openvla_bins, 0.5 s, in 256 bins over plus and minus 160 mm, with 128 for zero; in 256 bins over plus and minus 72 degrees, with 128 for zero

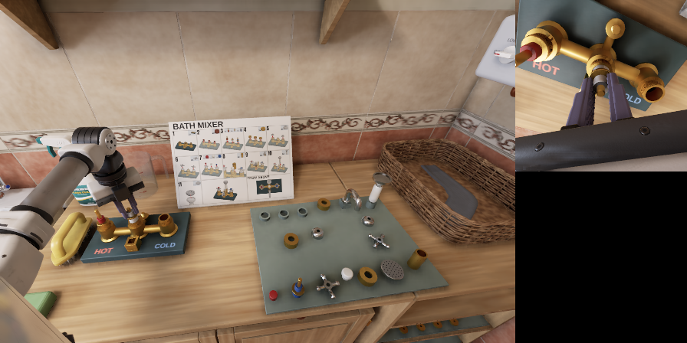R -358 112 633, 0 79 61, 74 -41 53, 17. Base. Head 28 37. Camera 1473, 0 -80 -61

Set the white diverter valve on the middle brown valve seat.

128 136 135 128 128 128 0 128 128 128 128 128
